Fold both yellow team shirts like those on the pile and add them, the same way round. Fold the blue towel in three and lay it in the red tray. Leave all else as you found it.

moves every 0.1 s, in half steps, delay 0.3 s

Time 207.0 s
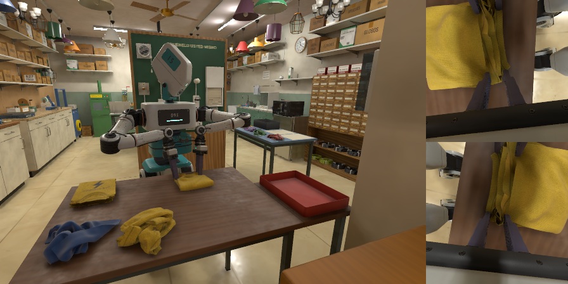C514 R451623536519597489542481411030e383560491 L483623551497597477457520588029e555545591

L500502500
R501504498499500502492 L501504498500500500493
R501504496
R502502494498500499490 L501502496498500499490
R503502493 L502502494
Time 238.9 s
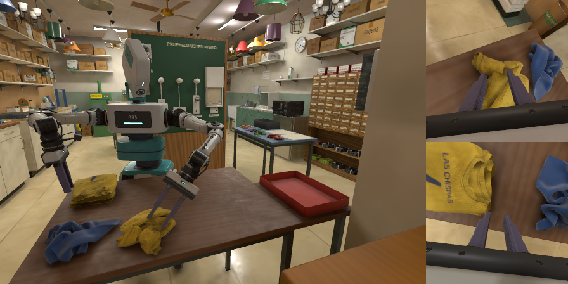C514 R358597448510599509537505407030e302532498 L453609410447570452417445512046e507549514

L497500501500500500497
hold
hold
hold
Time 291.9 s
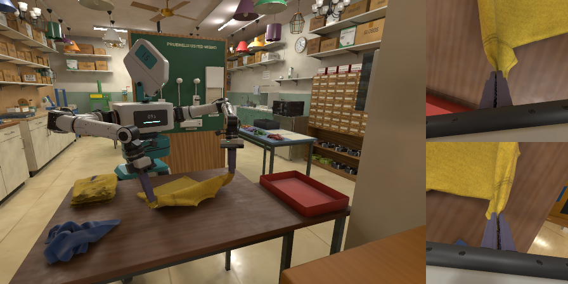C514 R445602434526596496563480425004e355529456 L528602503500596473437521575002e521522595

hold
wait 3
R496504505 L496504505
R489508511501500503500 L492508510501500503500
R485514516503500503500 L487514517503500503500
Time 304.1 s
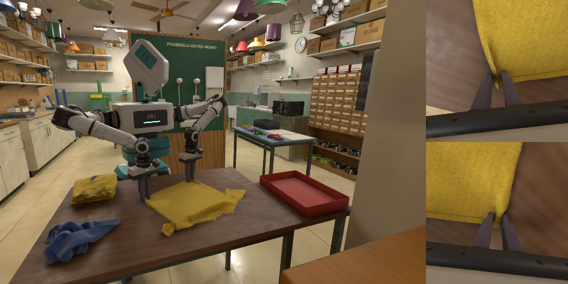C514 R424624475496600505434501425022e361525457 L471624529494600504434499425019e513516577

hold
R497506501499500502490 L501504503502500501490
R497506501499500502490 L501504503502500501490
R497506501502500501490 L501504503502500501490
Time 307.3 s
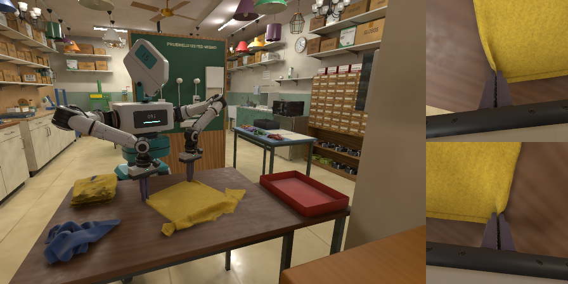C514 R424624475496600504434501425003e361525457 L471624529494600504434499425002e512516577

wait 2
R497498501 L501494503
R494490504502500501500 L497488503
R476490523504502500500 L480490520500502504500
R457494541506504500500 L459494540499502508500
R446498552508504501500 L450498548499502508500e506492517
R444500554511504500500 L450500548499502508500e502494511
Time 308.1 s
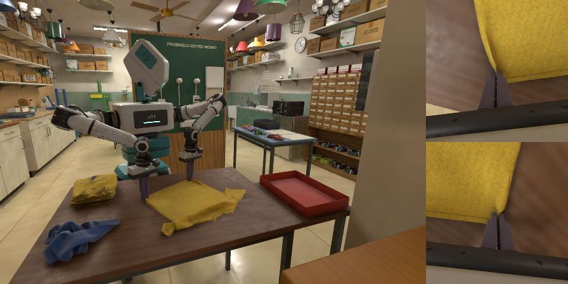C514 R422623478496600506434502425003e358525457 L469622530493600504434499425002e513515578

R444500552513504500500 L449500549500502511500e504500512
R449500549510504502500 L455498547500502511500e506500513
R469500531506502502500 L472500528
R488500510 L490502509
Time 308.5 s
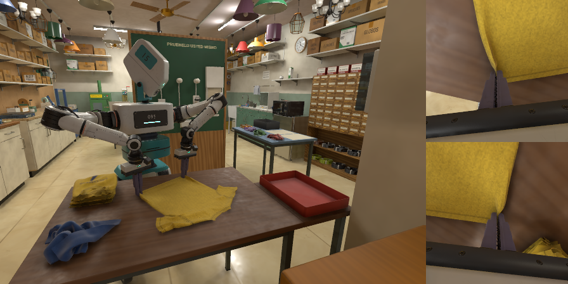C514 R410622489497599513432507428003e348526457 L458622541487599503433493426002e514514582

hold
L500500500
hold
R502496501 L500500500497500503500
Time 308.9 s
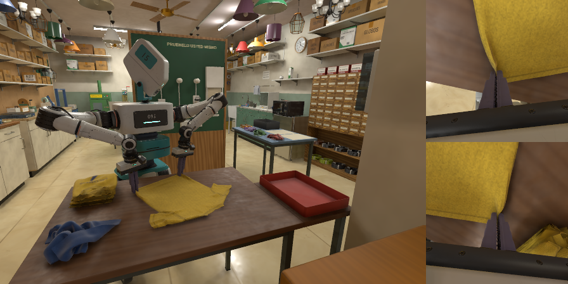C514 R406622493496599516431509428003e345526457 L455622545484599503433491426002e514514582

R504490501498498499500 L501500498494500504500e515516523
R509480505496498500500 L500500500493498506500e519526530
R512472509 L500502500493498506500
R512470513497498501500e522476504 L500502500493498506500e515520529
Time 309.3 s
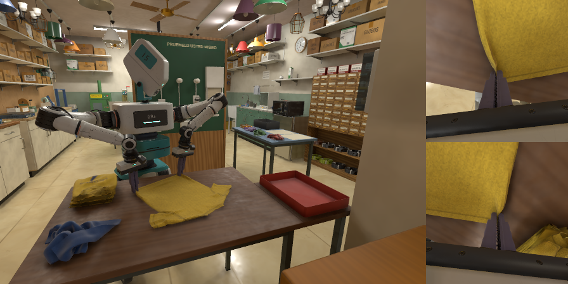C514 R407621493496599515431509428003e345526457 L455622544482598501433489426002e516516584

R516472515497496501500 L500502500493498506500
R518476520497498503500 L502502501493498508500
R523482524495500502500 L502504501493498508500e515520535
R526488529495500502500 L499502502491498507500e514526537
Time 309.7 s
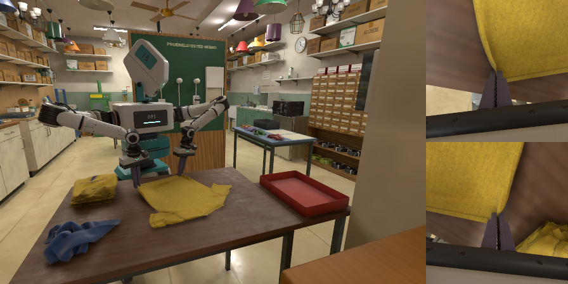C514 R409616495496599513432506427003e348522458 L455622544478598497435483426002e518519589

R529492532495498502500 L500502500492498505500e513526535
R530500533495498502500 L502502501493498506500
R530510533495500502500 L502502501493498506500
R527516529496500500500 L500502500493498508500
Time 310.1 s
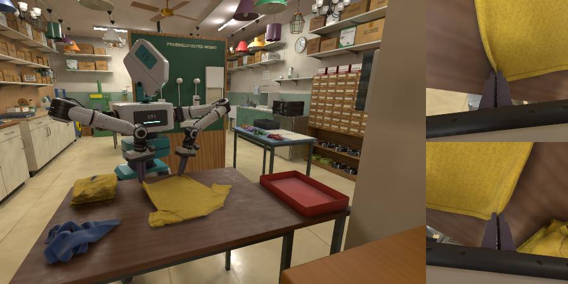C514 R415612502493599508433501426003e361517459 L455623545473596490437474426002e522525598

R524520526496500500500 L498500499493498508500
R518522520496500500500 L498500499494498504500
R513522516 L500500500
R510522512497500501500
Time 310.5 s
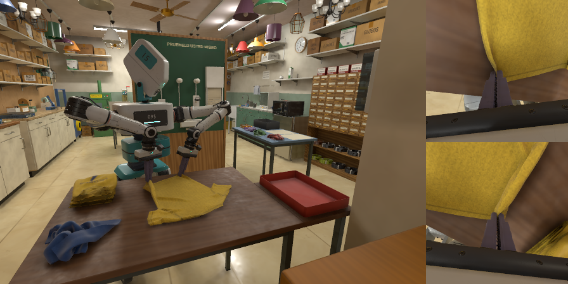C514 R421615508491600504433497426003e374517462 L455623545468593484440467427002e523528605

R509522510
R506518507497500501500
R505512504497500501500
hold
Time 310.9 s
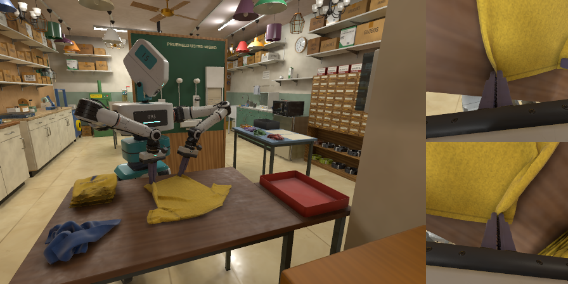C514 R424620511490600502433495426003e381520463 L455623545468593483440466427002e523528605

R500502500
hold
hold
R499502497
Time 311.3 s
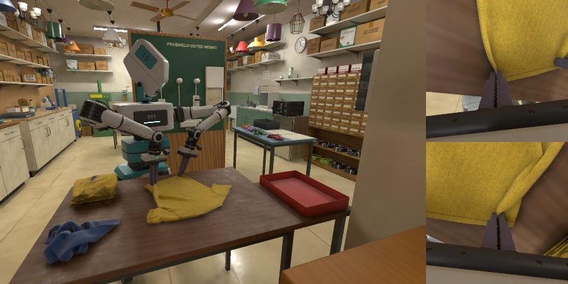C514 R424622512490599501433494426003e383520464 L455623545468593483440466427002e523528605

R497502497
R495502496
R496502494499500502510
R499502497499500502506
R501500503500500500514
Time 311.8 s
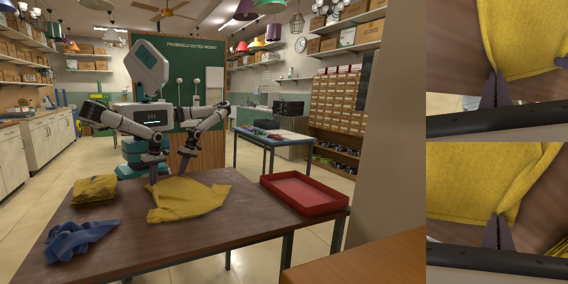C514 R424622511490599501433494426003e382521463 L455623545468593483440466427002e523528605

R502498505
R504496506500500500513
R506494507
R507490505500500500519
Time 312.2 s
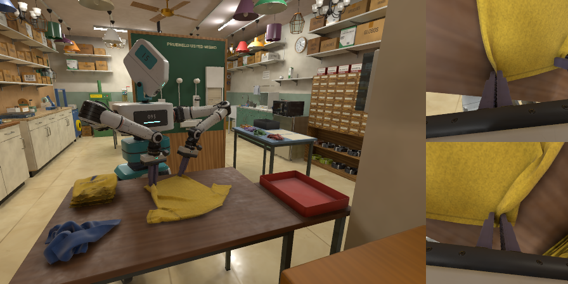C514 R423622511489599501433494426013e383521464 L455623545468593483440466427002e523528605

R507474503499500497500
R507458503500500494521
R506450500500500494500
R506454496500500494500e478470502
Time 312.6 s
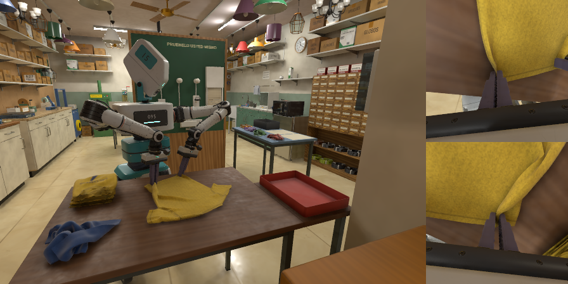C514 R425620512489599501433494426011e383519464 L455623545468593483440466427002e523528605

R506472489500504496500
R504492482499510497500
R507502469498514499500
R510504457498514499503
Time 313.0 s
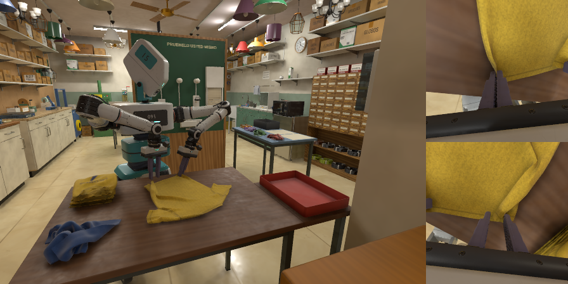C514 R426610512495600501433497426030e379513464 L455623545468593483440466427002e523528605

R512504445499512497500
R514502435499512497504
R515504426499512497500
R517504421499512497500
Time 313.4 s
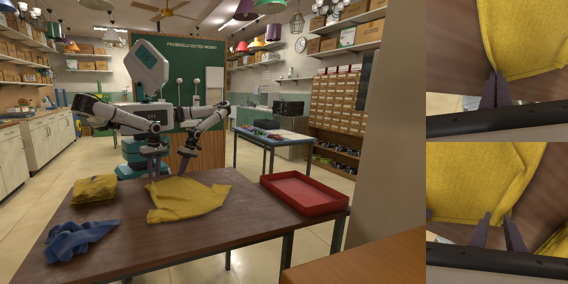C514 R428610506495600500427497432030e376514463 L455623545468593483440466427002e523528605

R520504413496512499500
R519504409496514499500
R520506407497514497500e487508495
R518506406497512497500
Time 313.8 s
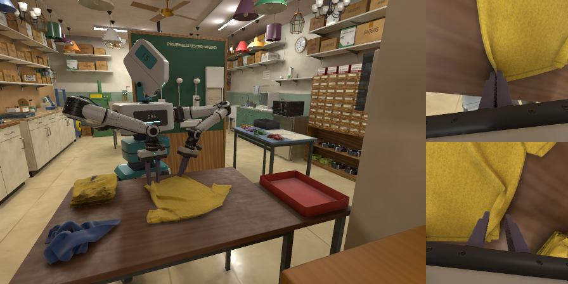C514 R432611488498600500420498440034e368518460 L455623545468593483440466427002e523528605

R520504407497512497503
R519504409497512497500
R518504413497512497500
R518502417496512499504
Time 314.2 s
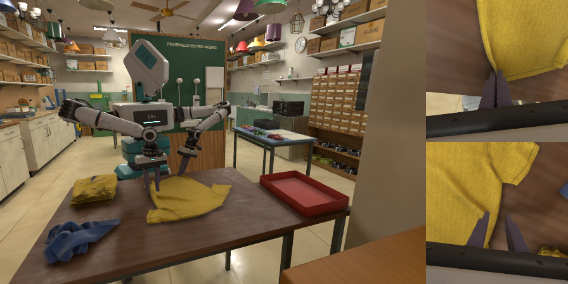C514 R436612467499600499415498448034e366520459 L455623545468593483440466427002e523528605

R517502425496512499500
R514502433497512497500
R511504442497512497500
R509502452497514497500
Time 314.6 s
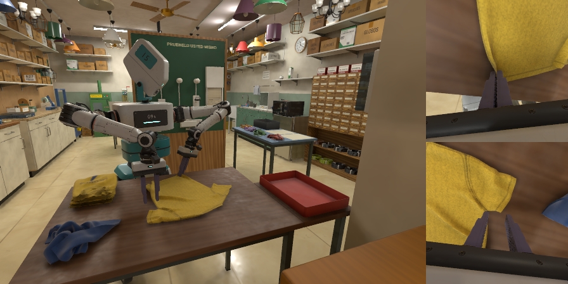C514 R440613449500600498410499456038e369524459 L455623545468593483440466427002e523528605

R507502469497514497500
R505502481497512497503
R504500491
hold
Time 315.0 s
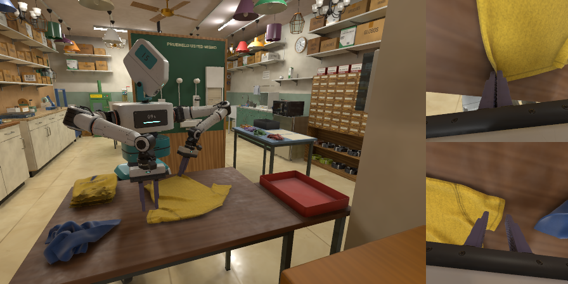C514 R442613438501600496407500464038e371526459 L455623545468593483440466427002e523528605

hold
hold
hold
hold
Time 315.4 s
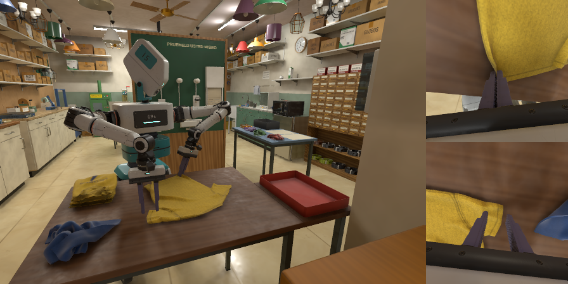C514 R443614435502600495405501469041e371527459 L455623545468593483440466427002e523528605

R501512498
R501524498
R501538498
R501544498
R501540498
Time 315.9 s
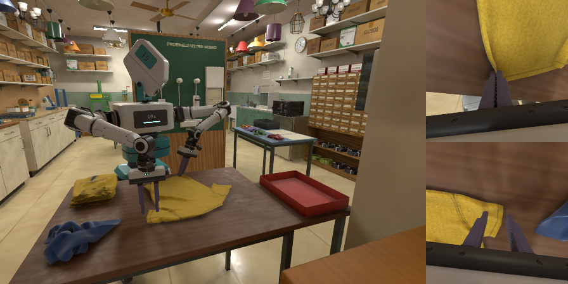C514 R443616435502600495405501469041e372528458 L455623545468593483440466427002e523528605

R501528498
R500514500
hold
hold
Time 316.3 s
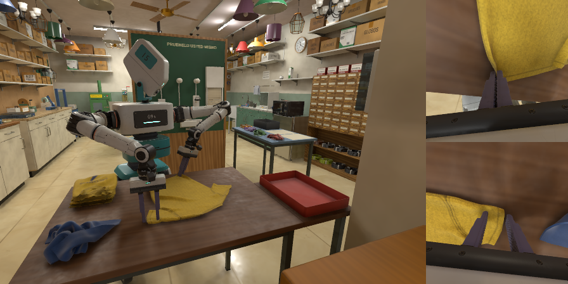C514 R443624435502600495405501469041e373531458 L455623545468593483440466427002e523528605

R499506502499500502493
hold
hold
R500506500
hold
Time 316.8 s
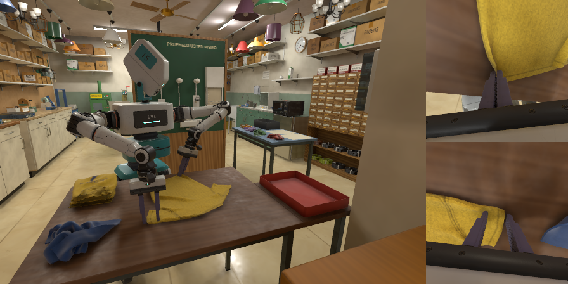C514 R443624435503600495405501469041e373532458 L455623545468593483440466427002e523528605

hold
hold
hold
R497506501500500500491
Re504492501
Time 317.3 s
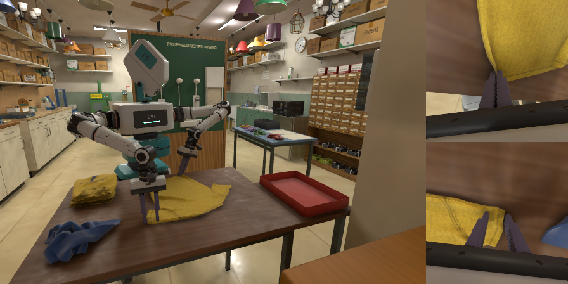C514 R443624435503600495405501469034e373532458 L455623545468593483440466427002e523528605

R497506501501500503503
hold
hold
R496506500499500502497
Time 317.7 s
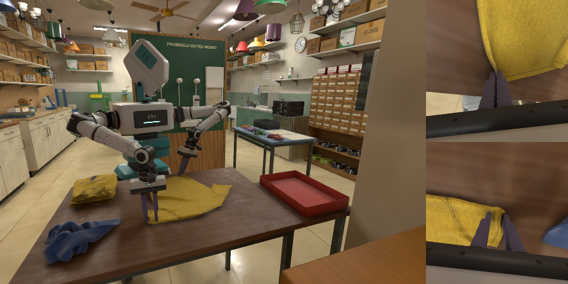C514 R443624435503600495405502469025e374531459 L455623545468593483440466427002e523528605

hold
hold
R497506501
R497506501500500500492
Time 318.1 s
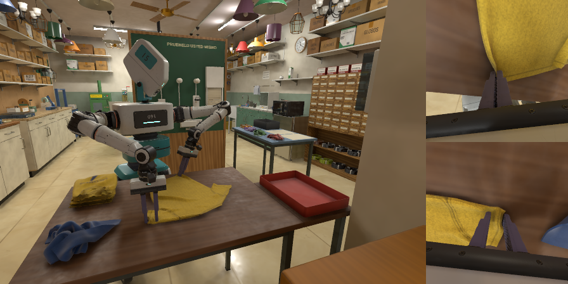C514 R443624435503600495405501469028e374531459 L455623545468593483440466427002e523528605

hold
R497506501501500503503
R498506499501500503496
hold
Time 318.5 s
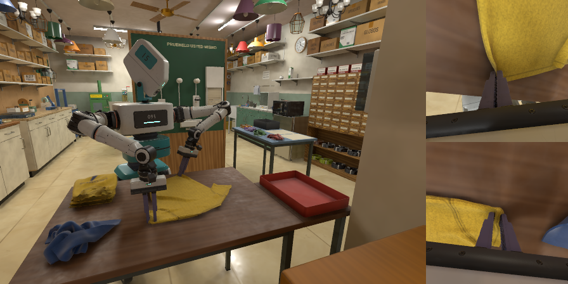C514 R443624435503600495405502469014e374531459 L455623545468593483440466427002e523528606

R497506501499500502496
hold
hold
R496506500500500500496
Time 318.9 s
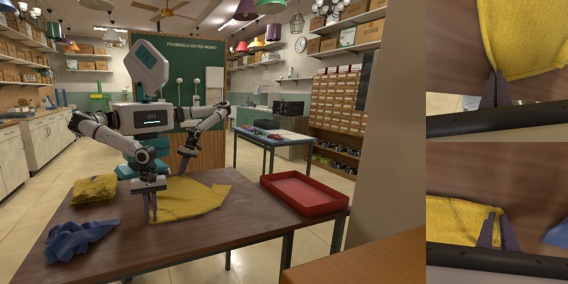C514 R443624435503600495405501469011e374531459 L455623545468593483440466427002e523528605

hold
R498506499501500503503
R498506499501500503495
hold
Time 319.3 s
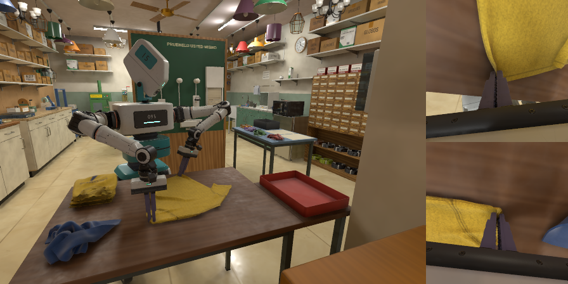C514 R443624435503600495405501469005e374531459 L455623545468593483440466427002e523528605

hold
hold
hold
hold
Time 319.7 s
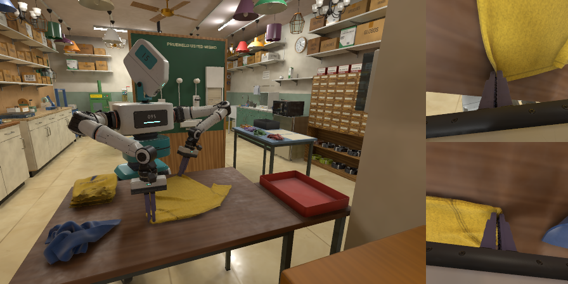C514 R443624435502600495405501469005e374531459 L455623545468593483440466427002e523528605

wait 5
R500506500
hold
hold
R503500499500496500500
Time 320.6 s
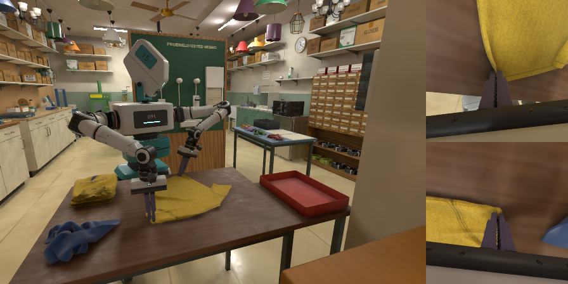C514 R443624435502600495405501469004e374531459 L455623545468593483440466427002e523528605

R508494496500490500500
R517482496500488500500
R524472494500488500500
R528466493498488499500
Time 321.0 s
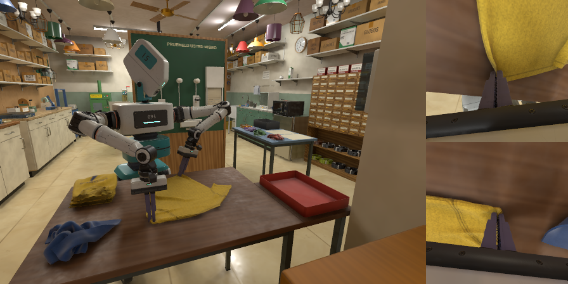C514 R444624434502600495406501466004e375531459 L455623545468593483440466427002e523528605

R530464494498488499500
R530464499500488500500
R531464503500488500500
R534464513500482500500
